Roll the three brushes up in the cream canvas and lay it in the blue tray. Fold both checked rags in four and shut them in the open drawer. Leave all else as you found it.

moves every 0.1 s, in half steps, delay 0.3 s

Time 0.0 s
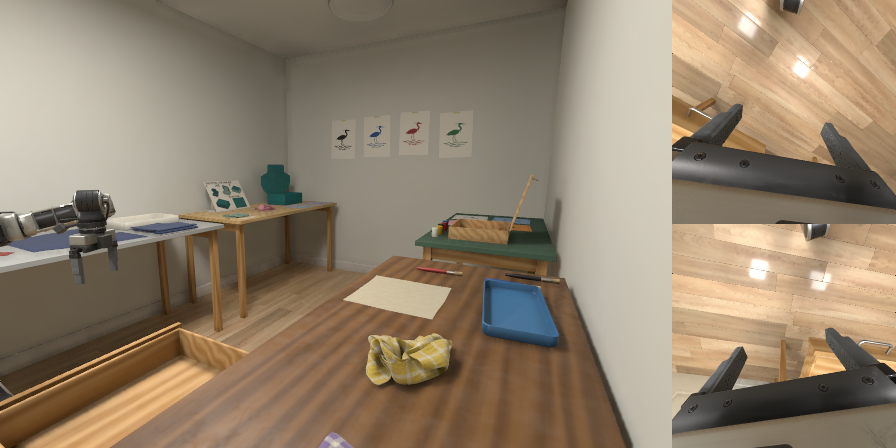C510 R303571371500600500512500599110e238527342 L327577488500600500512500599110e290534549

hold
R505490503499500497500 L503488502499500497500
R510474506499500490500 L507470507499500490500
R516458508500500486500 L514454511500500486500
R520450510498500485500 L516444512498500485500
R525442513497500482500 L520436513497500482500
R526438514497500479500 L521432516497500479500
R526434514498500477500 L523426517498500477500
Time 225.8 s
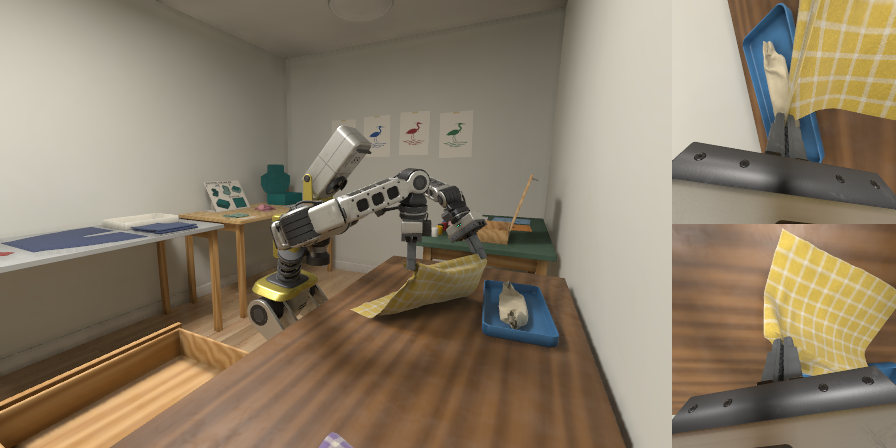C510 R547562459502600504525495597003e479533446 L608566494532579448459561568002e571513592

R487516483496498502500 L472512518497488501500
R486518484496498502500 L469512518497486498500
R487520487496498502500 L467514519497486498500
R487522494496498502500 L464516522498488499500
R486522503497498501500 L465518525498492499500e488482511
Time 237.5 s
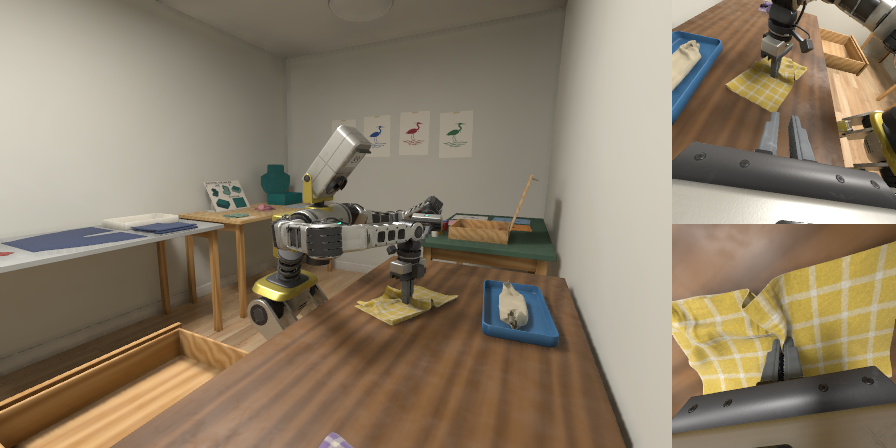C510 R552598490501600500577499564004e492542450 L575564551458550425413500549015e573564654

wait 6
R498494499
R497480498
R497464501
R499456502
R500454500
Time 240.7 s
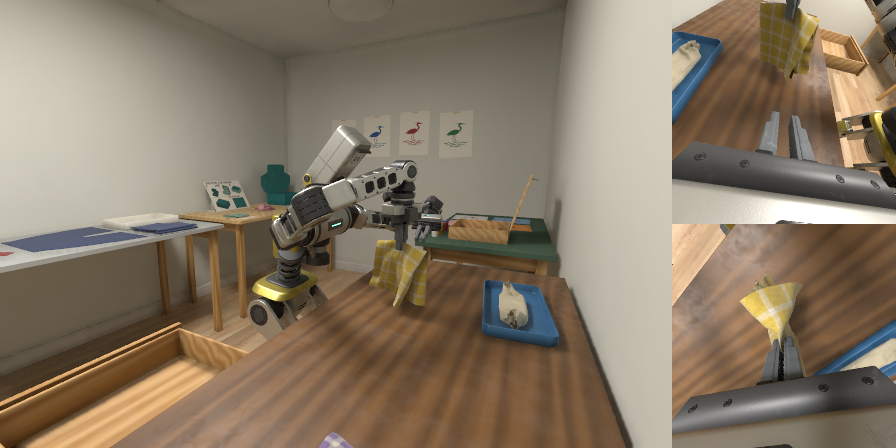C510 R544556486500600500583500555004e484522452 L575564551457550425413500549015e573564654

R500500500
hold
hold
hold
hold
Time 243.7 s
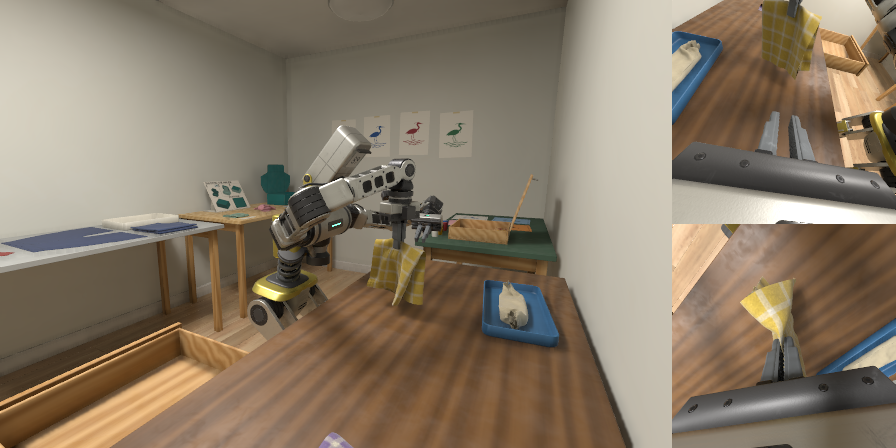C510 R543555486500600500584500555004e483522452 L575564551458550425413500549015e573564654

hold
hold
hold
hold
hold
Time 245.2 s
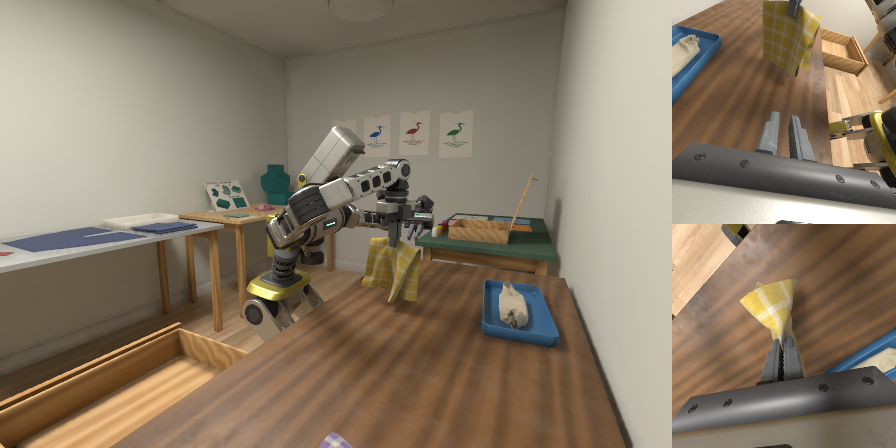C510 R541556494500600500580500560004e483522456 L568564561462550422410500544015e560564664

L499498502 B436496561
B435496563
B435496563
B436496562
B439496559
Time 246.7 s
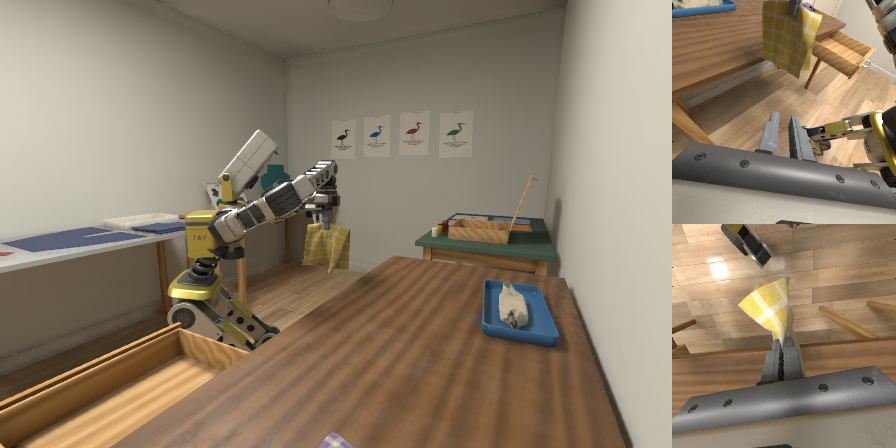C510 R491555557500600500537500593004e462522494 L479564628509550414401500490015e418564711

B500500470
B499500463
L501500498 B499500455
B500500448
B500500442
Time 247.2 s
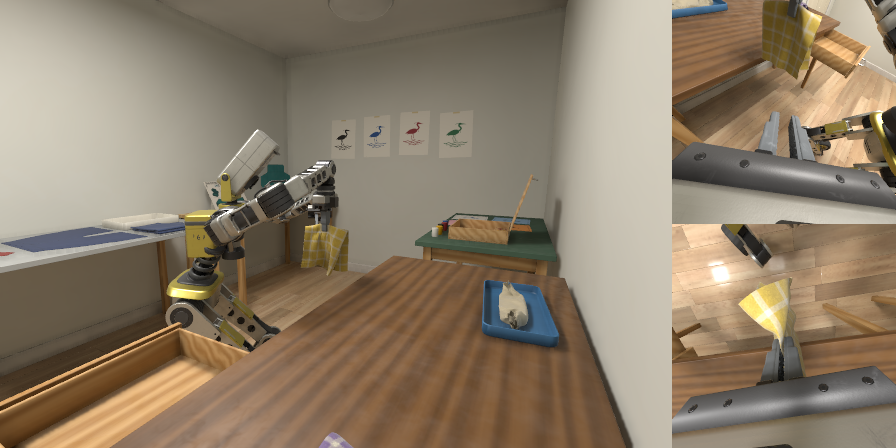C510 R489555549500600500543500590004e456522489 L482564622503550414400500497015e427564709

R498500499 B500500437
R498498499500502500500 B500500433
B500500428
R500500500 B500500425
L498500499 B500500422
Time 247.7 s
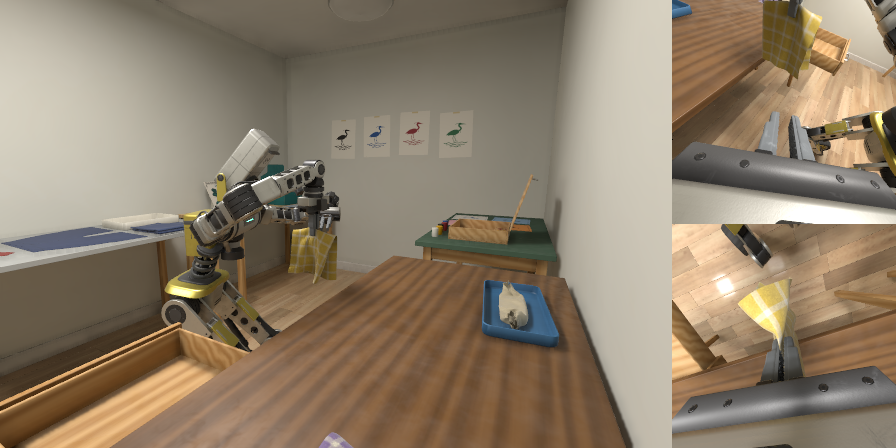C510 R479555529500600500561500579004e434522476 L487564601485550415402500518015e451564697

B500500420
B500500419
B500500420
B500500421
B500500422
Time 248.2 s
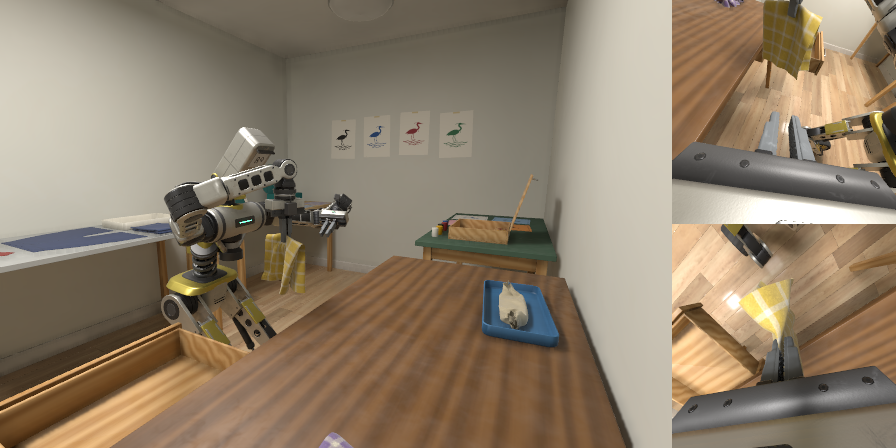C510 R458555504500600500582500558004e400522467 L487564571461550423411500545015e481564674

B500500424
B500500427
B500500432
B500500437
B500500442
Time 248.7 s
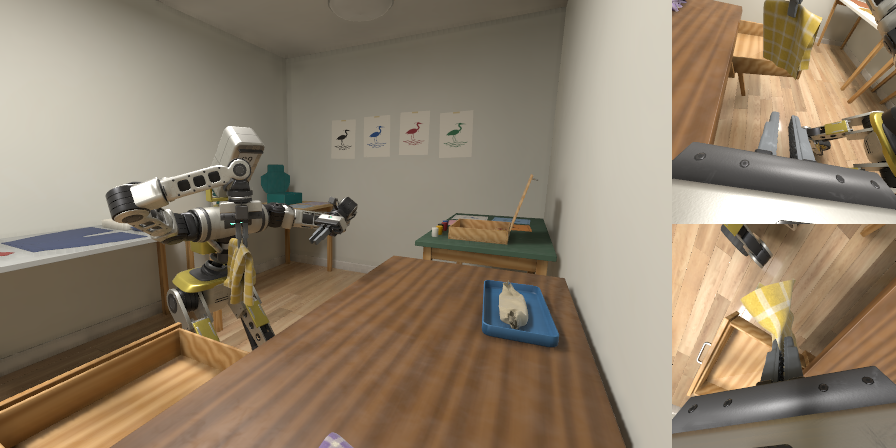C510 R430555486500600500595500530004e363522469 L477564541439550439429500570015e503564641

B500500447
B500500454
L502500501 B500500461
B500500469
B500500477
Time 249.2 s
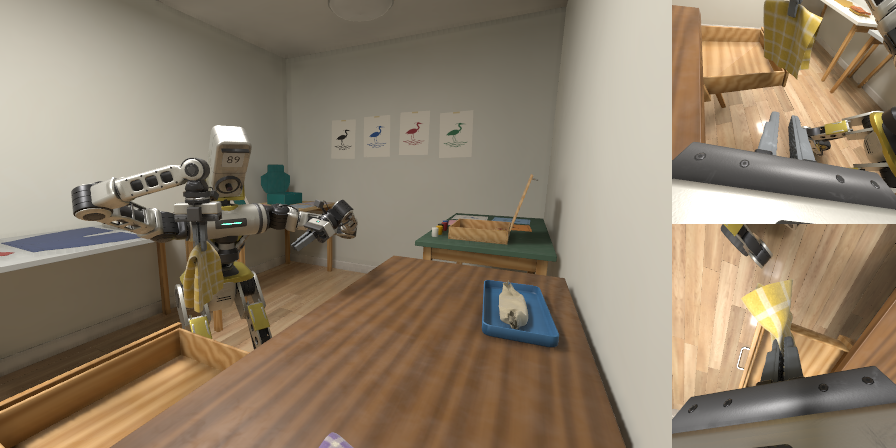C510 R404555478500600500600500507004e335522478 L464564520426550455448500585015e512564611

R503500499 B500500485
L502500501 B500500493
B503500502
B511500511
B522500520
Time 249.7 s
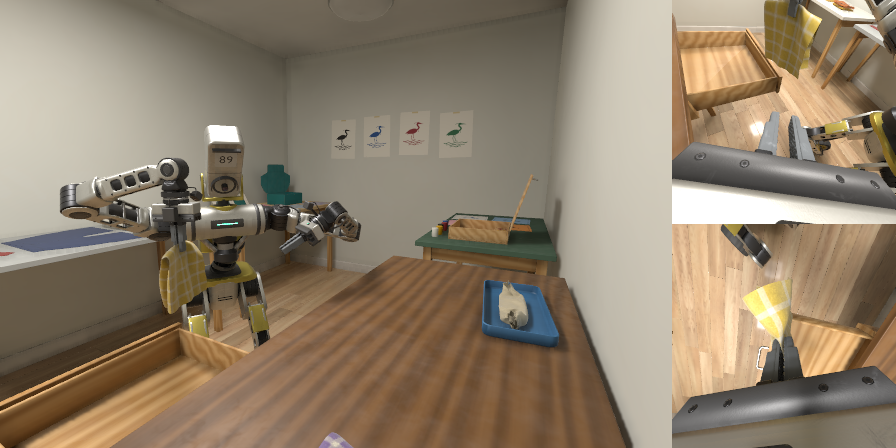C510 R393555477500600500600500495004e324522484 L456564512422550463457500590015e514564597

B532501529
R503500499500498500500 B541502538
L502500501 B549502545
B555502551
R501502498 B560503556
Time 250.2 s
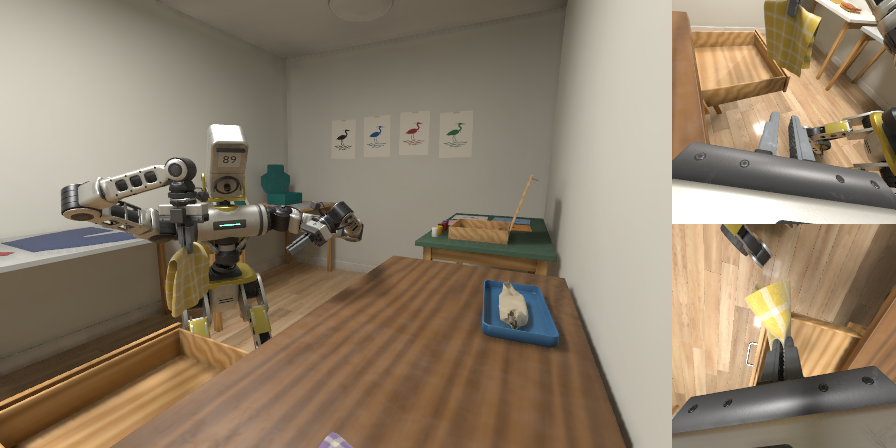C510 R403555470500600500600500501004e334522473 L464564509424551459452500588015e518564597

L502502501 B563504560
B565504561
R502500501 B566504562
B565503561
B562503558
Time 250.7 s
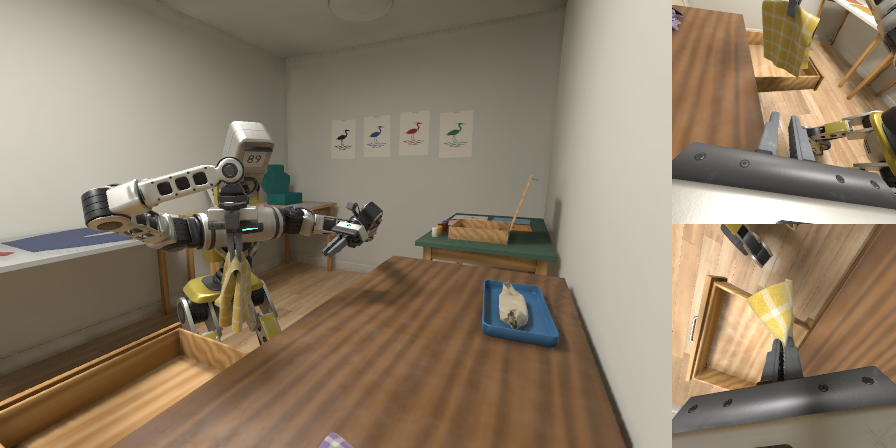C510 R443555450500600500598500522004e375522439 L496564500434551444436500576015e530564598

B557503553
B551503548
B544502542
R497498501 B536501534
L498498499 B527501525
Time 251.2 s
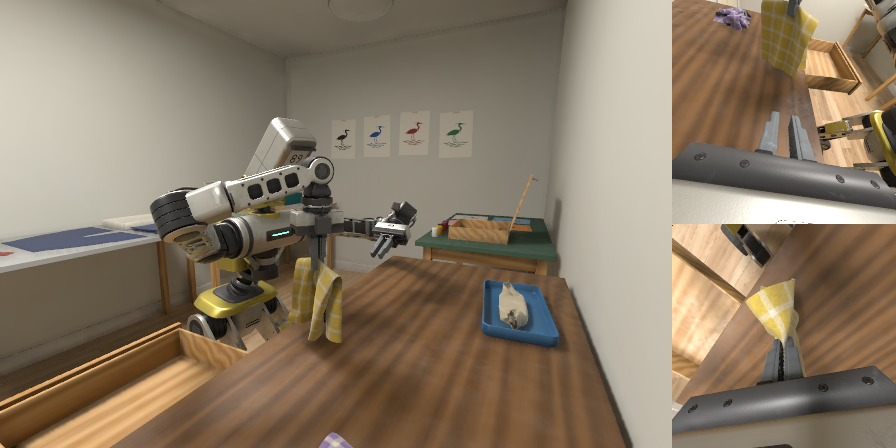C510 R493556437500600500590500543004e429522411 L532564498448550431420500560015e543564601

B517500516
R498498499 L498500499 B507500507
hold
R497500501
hold
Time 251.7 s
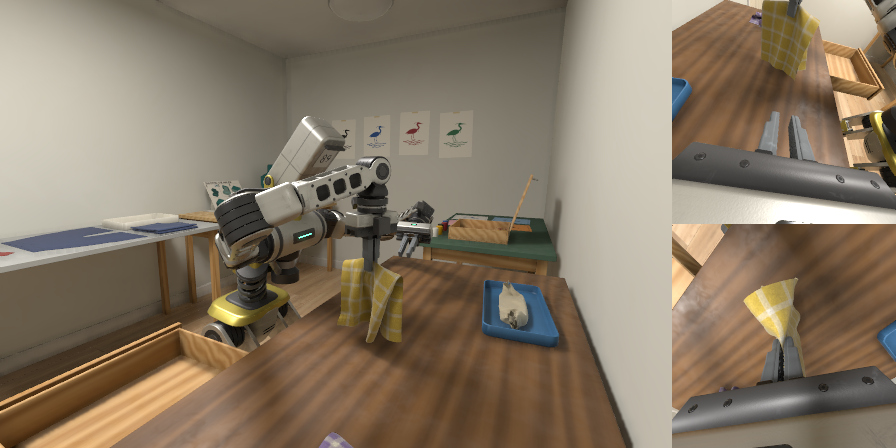C510 R519555435500600500584500554004e459522401 L551564500457550425413500550015e550564604

hold
hold
hold
hold
hold
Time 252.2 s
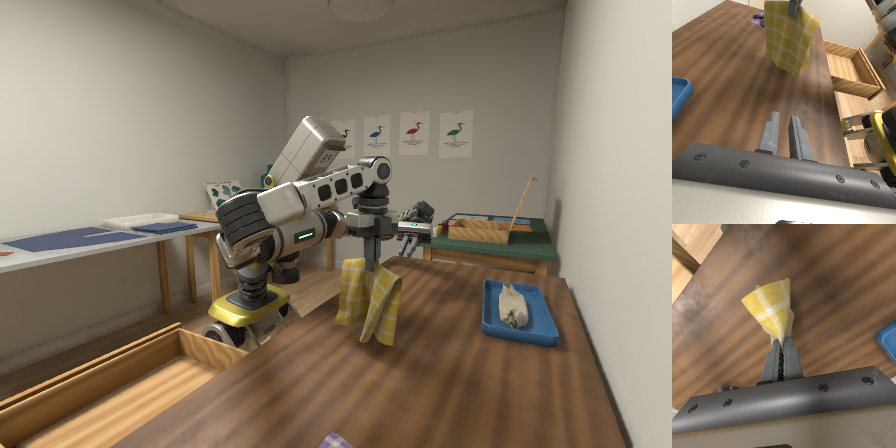C510 R519555435500600500584500554004e459522401 L551564500457550425413500550015e550564604

hold
hold
hold
hold
hold
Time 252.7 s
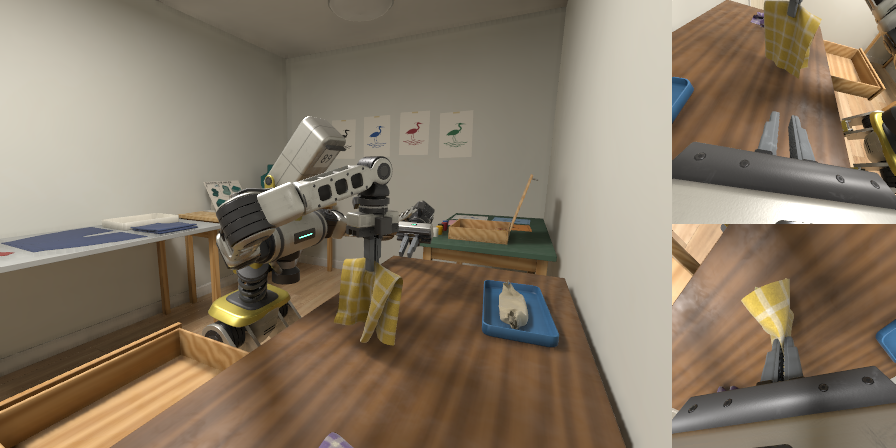C510 R519555435500600500584500554004e459522401 L551564500457550425413500550015e550564604

hold
hold
hold
hold
hold
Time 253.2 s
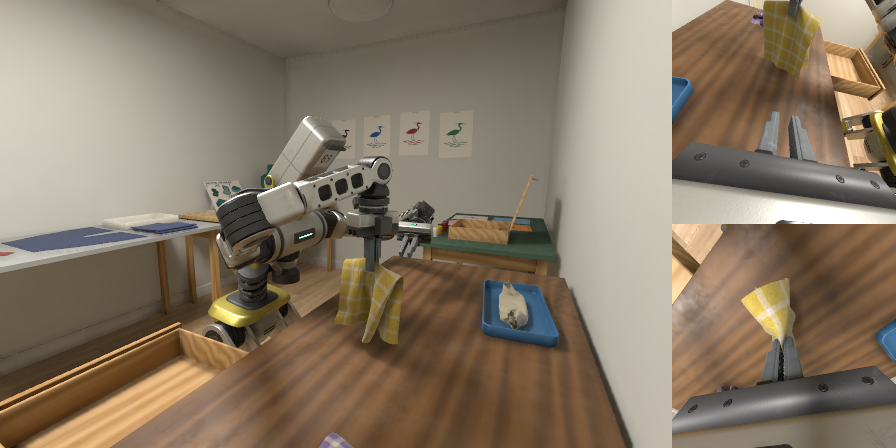C510 R519555435500600500584500554004e459522401 L551564500457550425413500550015e550564604

hold
hold
hold
hold
hold
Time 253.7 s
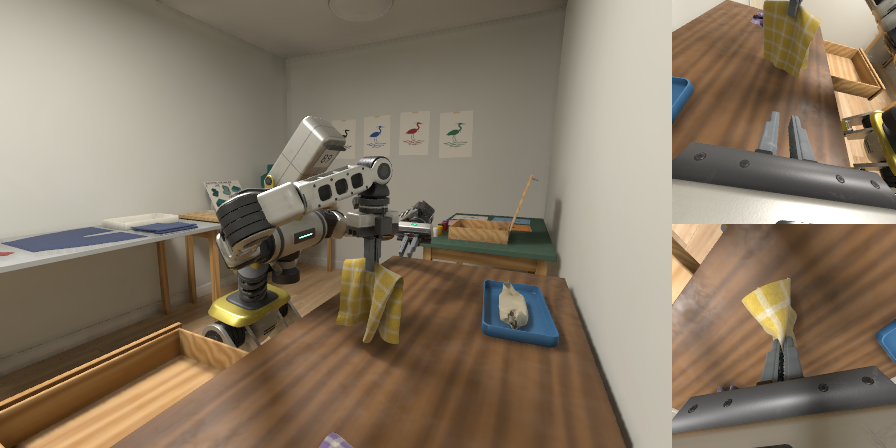C510 R519555435500600500584500554004e459522401 L551564500457550425413500550015e550564604

hold
hold
hold
hold
hold
